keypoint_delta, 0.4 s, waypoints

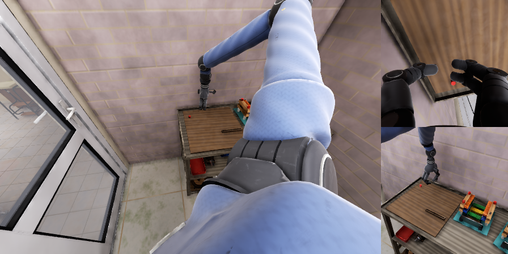R 106 625 864, 1 100 0, -21 0 -98, 27, tips 0 -25 159, 15 24 160, -15 24 160. Base. Head -46 44. Camera 735, 0 71 71, 100 0 0

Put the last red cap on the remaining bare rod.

R389524484501500503491500496t500500500i500500500m500500500 B500500500
